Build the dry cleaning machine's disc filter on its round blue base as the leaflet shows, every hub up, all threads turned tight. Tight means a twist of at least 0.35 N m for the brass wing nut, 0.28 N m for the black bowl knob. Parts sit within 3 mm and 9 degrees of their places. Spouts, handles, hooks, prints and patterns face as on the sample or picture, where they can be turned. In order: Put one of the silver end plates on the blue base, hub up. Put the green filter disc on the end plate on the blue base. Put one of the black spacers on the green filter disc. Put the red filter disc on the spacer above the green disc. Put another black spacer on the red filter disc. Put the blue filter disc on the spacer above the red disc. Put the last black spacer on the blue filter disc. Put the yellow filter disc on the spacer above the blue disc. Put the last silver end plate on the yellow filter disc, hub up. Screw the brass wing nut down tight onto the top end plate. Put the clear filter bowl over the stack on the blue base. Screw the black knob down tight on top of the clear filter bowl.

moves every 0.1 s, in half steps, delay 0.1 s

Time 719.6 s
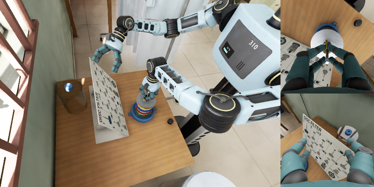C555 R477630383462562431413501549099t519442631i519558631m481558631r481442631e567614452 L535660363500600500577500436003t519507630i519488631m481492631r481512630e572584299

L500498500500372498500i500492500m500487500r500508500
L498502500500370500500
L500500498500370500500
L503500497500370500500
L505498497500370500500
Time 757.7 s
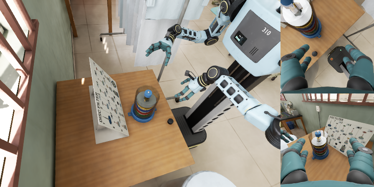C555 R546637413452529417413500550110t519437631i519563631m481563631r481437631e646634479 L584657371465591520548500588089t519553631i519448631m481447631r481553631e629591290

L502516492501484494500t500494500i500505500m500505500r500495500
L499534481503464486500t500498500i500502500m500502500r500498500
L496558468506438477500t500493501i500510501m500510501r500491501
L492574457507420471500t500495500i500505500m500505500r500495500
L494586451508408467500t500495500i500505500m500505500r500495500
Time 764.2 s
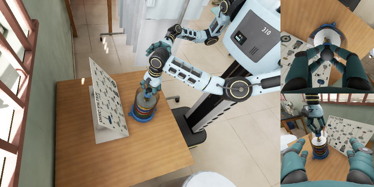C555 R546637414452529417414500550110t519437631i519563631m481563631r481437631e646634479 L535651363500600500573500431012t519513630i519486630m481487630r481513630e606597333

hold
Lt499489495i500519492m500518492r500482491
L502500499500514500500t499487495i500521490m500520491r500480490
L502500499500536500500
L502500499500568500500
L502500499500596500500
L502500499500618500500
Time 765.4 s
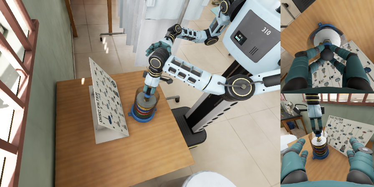C555 R546637414452529417413500550110t519437631i519563631m481563631r481437631e646634479 L535651364500600500471500404011t519513630i519486630m481487630r481512630e605594331

L503502497500630500500i501520490m501518491r501481490
L503502497500632500500
L503502497500632500500t499488495i501521490m501519491r501480490
L503502497500632500500
L503502497500632500500e500498500
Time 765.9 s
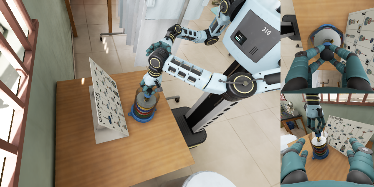C555 R546637414452529417414500550110t519437631i519563631m481563631r481437631e646634479 L535651364500600500402500480010t519513630i519486630m481487630r481512629e604592330

L503502497502632500500
L503502497502632500500
L503502497501632502500
L503502497500632502500
L501502496500632502500
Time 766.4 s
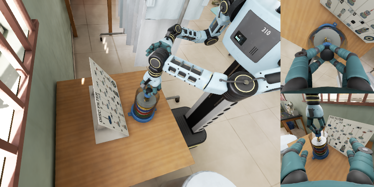C555 R546637414452529417413500550110t519437631i519563631m481563631r481437631e646635479 L535651364500600500429500570010t519513630i519486630m481487630r481512630e604591330

L501502496500632500500
L501502496500632500500
L501502496500632500500
L501502496500632500500
L501502496500632500500
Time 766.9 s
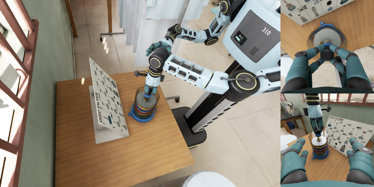C555 R547637414452529417413500550110t519437631i519563631m481563631r481437631e646635479 L535651364500600499519500598010t519513630i519486630m481488630r481512630e604589329

L501502496502632500500
L501502496502632500500
L501502496502632500500
L501502496500630500500
L500504498500630500500
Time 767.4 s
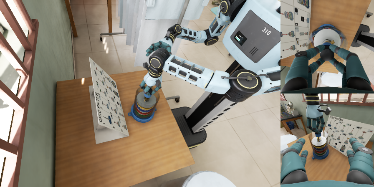C555 R546637414452529417413500550110t519437631i519563631m481563631r481437631e646635479 L535651363500600500592500539010t519513630i519486630m481488630r481512629e603587328

L500504498500616500500
L500504498500594500500
L502504499500564500500
L502502499500534500500
L502502499500514500500i501521490m501519491r501479489
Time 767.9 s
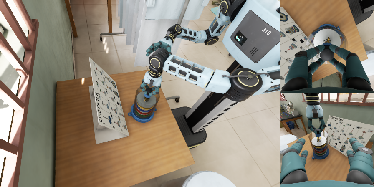C555 R547637414452529417413500550110t519437631i519563631m481563631r481437631e646635479 L535651363500600500595500468010t519513630i519486630m481488630r481512629e603586329

hold
hold
hold
L502504499500496500500t499494498i500511496m500510496r500489495
L502504499500490500500t500501500i500499500m500501500r500499500
L502504499500470500500t500502500i500498500m500498500r500502500
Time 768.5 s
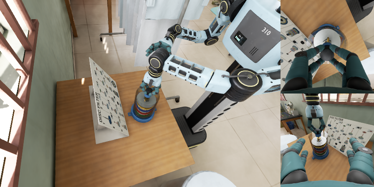C555 R546637414452529417413500550110t519437631i519563631m481563631r481437631e646635479 L535651363500600500594500465011t519513630i519486630m481487630r481513630e603586328

L502504499500444500500t500504500i500496500m500496500r500504500e503512505
L502502499500414500500t500511500i500490500m500489500r500511500
L502502499500388500500t499515501i500485501m500485501r500515501
L502502499500374500500t499513501i500486501m500486501r500516501
L502498499500368500500t499505501i500494501m500493501r500508501
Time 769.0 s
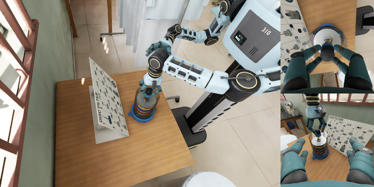C555 R546637414452529417413500550110t519437631i519563631m481563631r481437631e646634479 L535652363500600500598500518035t519526631i519475631m481476631r481524630e603588329

L504498499500368500500i500499500m500498500r500502500
L504498499500368500500r500499500
L504498499500368502500
L502498499500368502500i500501500
L502498499500368500500
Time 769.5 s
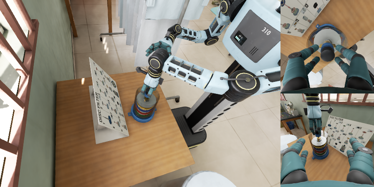C555 R546637414452529417413500550110t519437631i519563631m481563631r481437631e646634479 L535652363500600500539500592041t518528631i519471631m481472631r481529631e603589329

L502498499500368500500
L504498499500368500500
L504498499500368500500e503514505
L504498499500368500500
L502500499500368500500
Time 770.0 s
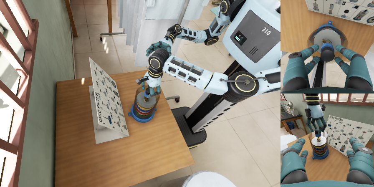C555 R546637414452529417413500550110t519437631i519563631m481563631r481437631e646634479 L535652363500600500445500584040t518528631i519472631m481472631r481528631e604590329

L502500499498368500500
L502500499500368500500
L504498501500368500500
L504498499500370500500
L504498499500370500500
